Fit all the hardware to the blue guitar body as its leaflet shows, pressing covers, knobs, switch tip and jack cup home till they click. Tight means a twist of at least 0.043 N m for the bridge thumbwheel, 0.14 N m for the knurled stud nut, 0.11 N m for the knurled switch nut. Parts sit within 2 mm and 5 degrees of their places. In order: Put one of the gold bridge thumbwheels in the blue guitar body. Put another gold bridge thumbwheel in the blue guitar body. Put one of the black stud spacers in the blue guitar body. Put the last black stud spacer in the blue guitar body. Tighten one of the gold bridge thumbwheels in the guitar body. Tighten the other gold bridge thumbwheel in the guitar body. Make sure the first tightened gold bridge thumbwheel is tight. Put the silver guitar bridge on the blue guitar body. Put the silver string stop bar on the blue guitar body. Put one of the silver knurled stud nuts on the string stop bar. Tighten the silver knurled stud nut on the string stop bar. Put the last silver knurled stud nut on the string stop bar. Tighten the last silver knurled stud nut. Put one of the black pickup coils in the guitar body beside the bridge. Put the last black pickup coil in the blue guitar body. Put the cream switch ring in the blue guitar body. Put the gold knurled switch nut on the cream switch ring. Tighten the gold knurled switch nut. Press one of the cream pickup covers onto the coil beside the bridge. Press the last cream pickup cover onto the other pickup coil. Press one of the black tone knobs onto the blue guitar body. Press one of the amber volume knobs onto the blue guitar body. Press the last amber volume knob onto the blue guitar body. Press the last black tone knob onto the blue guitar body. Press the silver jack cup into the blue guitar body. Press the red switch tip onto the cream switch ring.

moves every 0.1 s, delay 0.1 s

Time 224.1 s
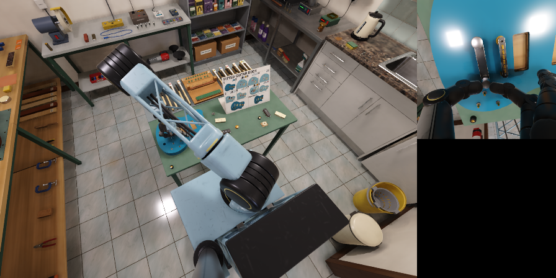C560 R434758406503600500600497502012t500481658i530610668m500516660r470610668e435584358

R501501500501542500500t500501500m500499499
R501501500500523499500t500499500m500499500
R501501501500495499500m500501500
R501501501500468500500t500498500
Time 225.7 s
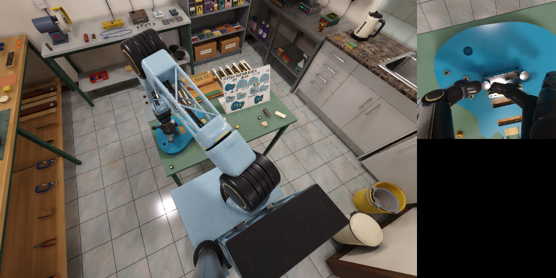C560 R434758407499600503462497592018t500478658i530620661m500519660r470622660e456579378

R500499499500439500500i500503498
R500500499500439500500
R500500499499439500500i500505496
R501500500499439500500i500504496
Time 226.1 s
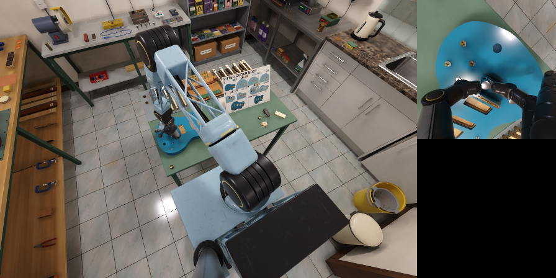C560 R434758406497600501405497530018t500478658i530621660m500519660r470625657e466579385

R501500500499439500500
R500500500499440500500i500502498
R500500500500442500500i500505496
R501500500500445501500
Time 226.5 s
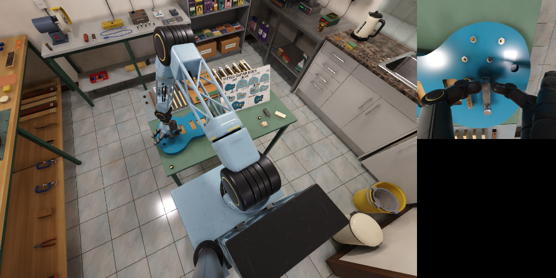C560 R434758406498600498416497446018t500478658i530621660m500519660r470625657e478582393

R501500499500446501500i500503497
R501500500499448500500
R500500500500450500500
R500500500500451500500
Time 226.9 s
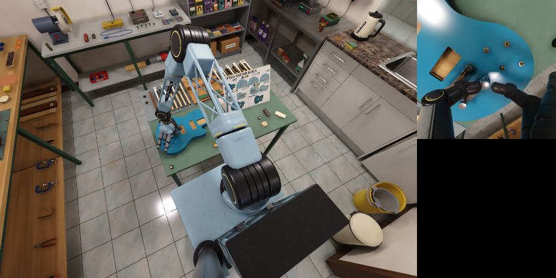C560 R434758406499600496477496403018t500478658i530625657m500519660r470625657e489587400

R500501499500451500500
R501500500500451500500
R501500500500452500500
R501500500500453500500
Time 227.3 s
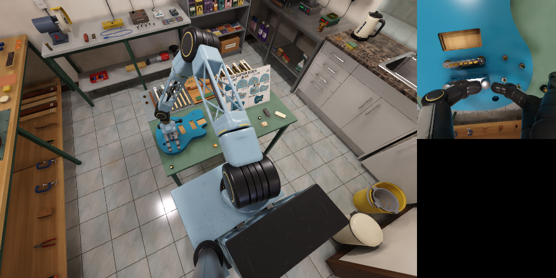C560 R434758406502600497546496411018t500478658i530625657m500519660r470625657e495591403

R500500500500457500500t500502500m500498500e514511507
R500500500500471500500t500501500m500495500
R500501500500486500500
R500500500t500499500m500495500
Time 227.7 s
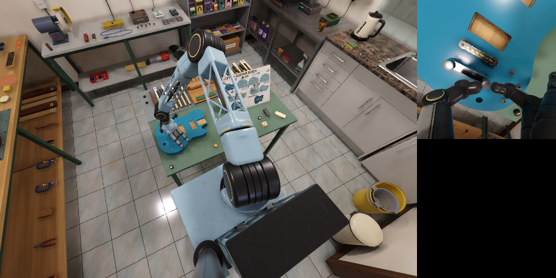C560 R434758406503600498584496445014t500479658i530625657m500516660r470625657e499595405

Rt500501500m500499500
Ri500496504m500497498r500497503
Rt500502499i500493506r500494505
R500501500500505500500t500502499i500493506r500494505
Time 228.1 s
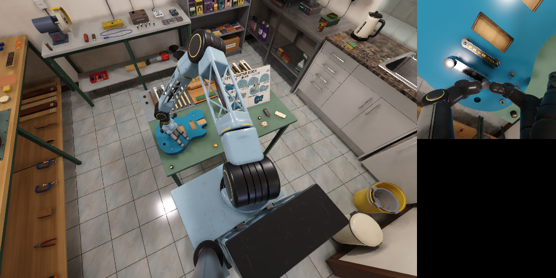C560 R434758406503600498584496447013t500479658i530624658m500515660r470624658e499594405

R500500500500521500500i500495504m500497499r500495504
R500500500500538500500i500495504r500495504
R499500500500547500500i500495504r500494504
R499501499500549500500
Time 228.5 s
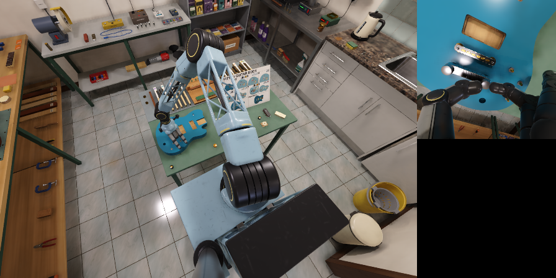C560 R434758406502600497560496420013t500479658i530616664m500516660r470617664e496592403

R499500500500549500500
R499500500500549500500r500497502
R499501500500549500500
R499500500500550500500
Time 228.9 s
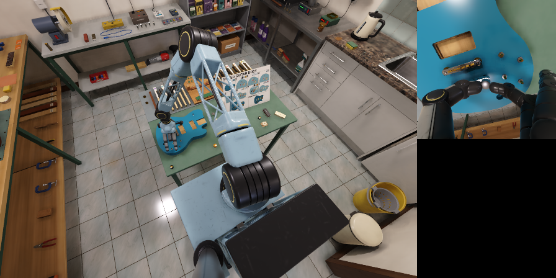C560 R434758406500600496494496400013t500479658i530613666m500516660r470612667e488587399

R499500500500551500500
R500501500500552500500
R500501500500553500500
R500500500500555500500
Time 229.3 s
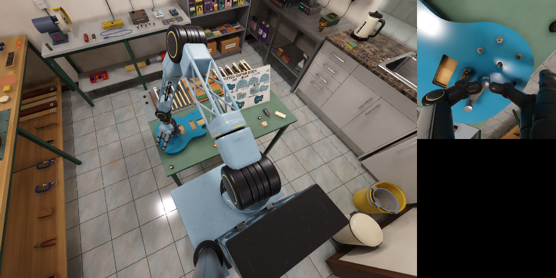C560 R434758406497600498429496430013t500479658i530613666m500515660r470610668e478582393

R500500500500558500500
R500500501500560500500
R500501501500561500500
R500501500500561500500
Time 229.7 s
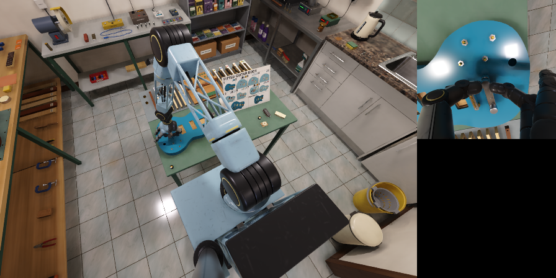C560 R434758406496600500400496506013t500479658i530613666m500515660r470610668e467579386

R501500500500561500500
R501500500500561500500
R501501500500561500500
R501501500500561500500
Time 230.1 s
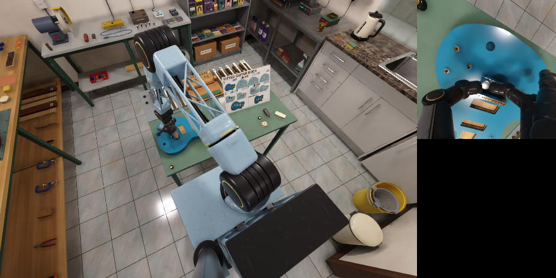C560 R434758407498600503441496581013t500479658i530613666m500515660r470610668e457578378

R501500500500561500500
R501501500500561499500
R501501499500561499500
R501500499500561500500
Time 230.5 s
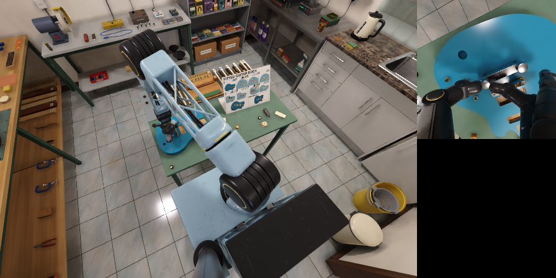C560 R434758407501600503525497597013t500479658i530613666m500515660r470610668e448580370

R501501499500561500500e480506482
R501501499500561500500
R500501499501560500500
R500501499501558500500
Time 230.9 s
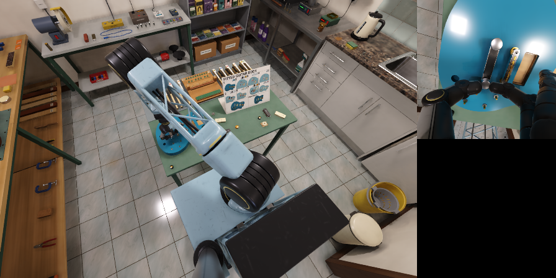C560 R434759407503600501590497543013t500479658i530613666m500515660r470610668e440582363

R500500499500556500500
R500501499500554500500
R500501500500542499500t500501500m500499500
R500500500500523499500t500499500m500500501
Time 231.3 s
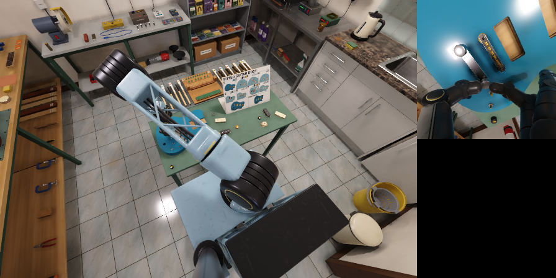C560 R434759406503600499594497465013t500479658i530613666m500515660r470610668e432586354

R500501500500495500500m500501500
R500501500500467500500
R501500501500450500500t500498500m500502500
R500500501500443500500t500498500m500502500
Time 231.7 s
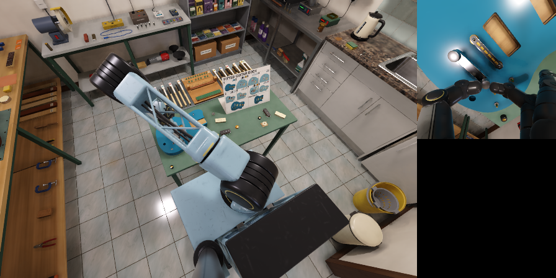C560 R434759406504600499598496482014t500478658i530613666m500516660r470610668e435585357

R500500501500441500500t500498500m500502500
R500500500500440500500t500499500
R500499500500439500500t500501500i500503498m500502500r500503498
R500499500499439500500i500507495r500509494
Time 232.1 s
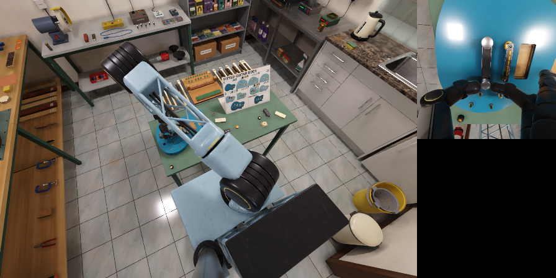C560 R434759406503600502578496562018t500477658i530614666m500518660r470610668e443581366

R500499501499439500500i500508493r500511492
R500500501499439500500r500509492
R499500500500439500500i500505496r500506495
R499500500500439500500i500508493
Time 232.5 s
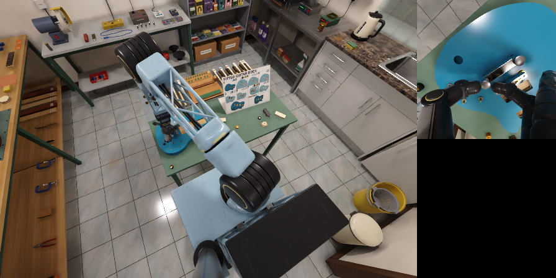C560 R434759407501600503502497600018t500478658i530618663m500520660r470621660e452579374

R500500499499439500500r500503498
R500500499499439500500i500505496
R500500500499439501500
R500500500499439501500
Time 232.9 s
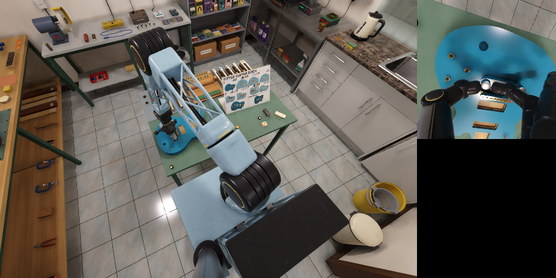C560 R433759406498600502424497565018t500478658i530624657m500520660r470624658e461579381

R501500500500439500500
R501500499500439500500
R500500499500440500500
R501500500499441500500
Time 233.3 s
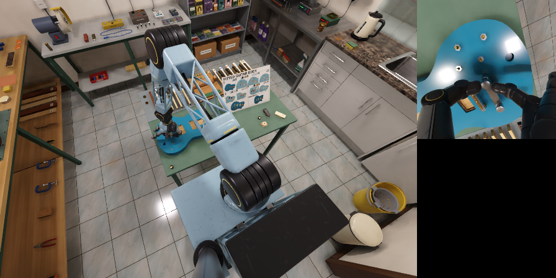C560 R434759406497600500402497483018t500478658i530625657m500520660r470624658e472581389

R501500500499442500500
R500500500500444500500
R500500499500446500500
R500500499500448500500
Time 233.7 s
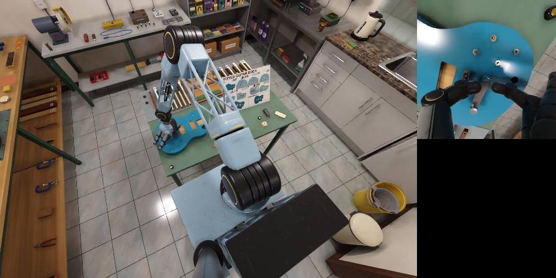C560 R433759406498600497446497416018t500478658i530625657m500520660r470624658e483585397

R501500501500450500500
R501500500500451500500e524514513
R501500499499452500500
R500500500499452500500
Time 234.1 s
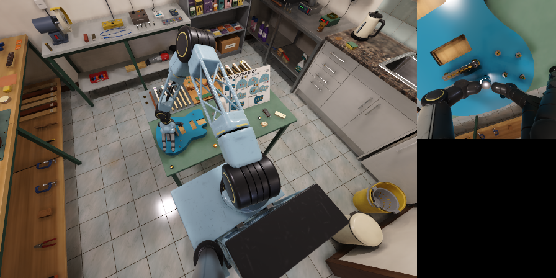C560 R434758406501600497515497401018t500478658i530625657m500520660r470624658e494590402

R500500501500452500500
R500501500500452500500
R500500500500458500500t500502500m500497500e518512508
R501500500500473500500t500505500m500495500
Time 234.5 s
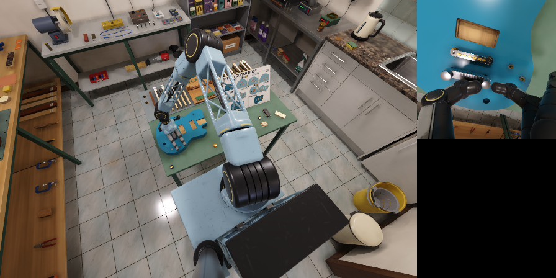C560 R434758406503600497574496433018t500478658i530625657m500520660r470624658e500595405

R501500501500488501500m500495500
Rt500499500m500495500
R500501499500500500500t500500499m500498499
Rt500501499i500495504m500497498r500498501
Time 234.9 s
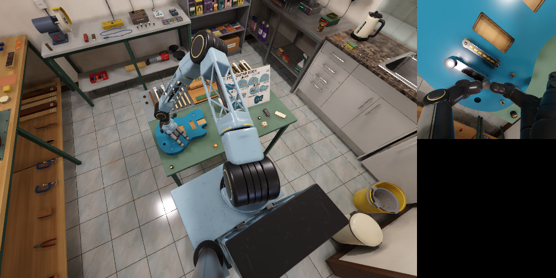C560 R434758406503600498585496447013t500479658i530625657m500516661r470624658e502596406

Ri500493506r500496503
R500501499500506500500i500493506r500496504
R500500499500522500500i500492506r500499501
R500500499500538500500r500500499
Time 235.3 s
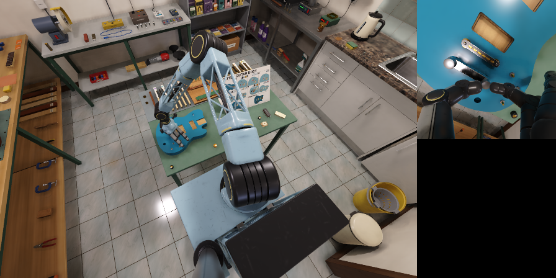C560 R434758406503600498581496442013t500479658i530618662m500516660r470617664e500595406

R500501499500546500500i500495503r500499500e491493496
R500501500500547500500i500496503r500499501
R500501500500547500500r500494504
R499501500500547500500
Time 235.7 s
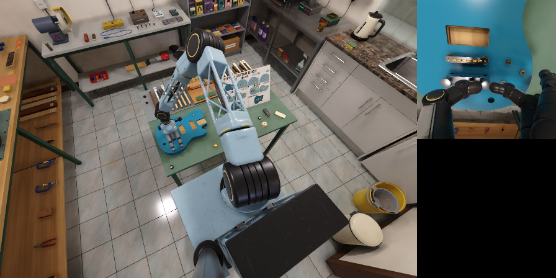C560 R434759406501600496531496405013t500479658i530612667m500516660r470617663e496592403

R499500500500548500500r500498501
R499500500500548500500r500499501
R500501500500548500500
R500500500500549500500e480491489
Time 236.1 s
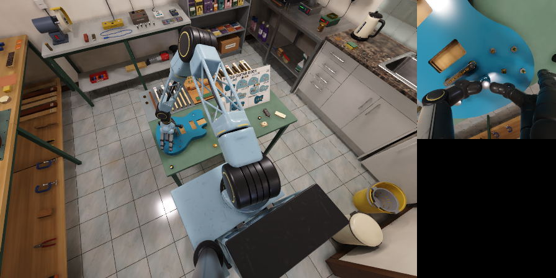C560 R434759406499600497464496407013t500479658i530611668m500516660r470612667e487586399

R500501500500551500500
R500501500500552500500
R500500500500554500500
R500500500500556500500
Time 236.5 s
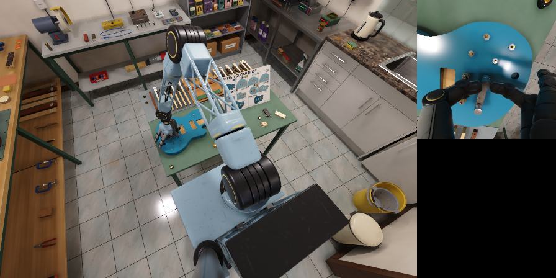C560 R433759406497600498411496455013t500479658i530611668m500516660r470611668e477582393

R500501500500559500500
R500501500500560500500
R500500500500561500500
R500500500500561500500
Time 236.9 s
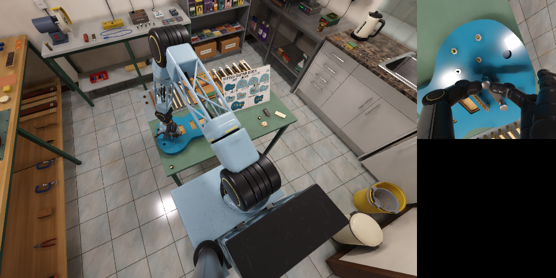C560 R434759407497600501407496537013t500479658i530611668m500516660r470611668e466579385

R501501500500561500500
R501501500500561500500
R501500500500562499500
R500500500500561499500
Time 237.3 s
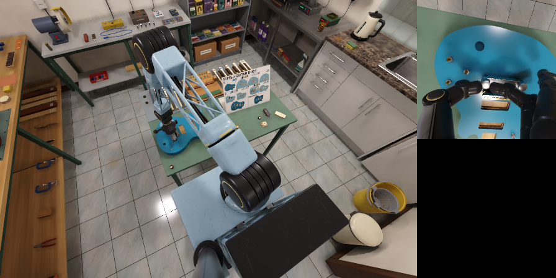C560 R434759407499600503470497595012t500480658i530611668m500516659r470611668e456579378

R500500500500561500500t500502499r500501499
R500500500501561500500
R500500500501561500500
R500501500500561500500r500499500
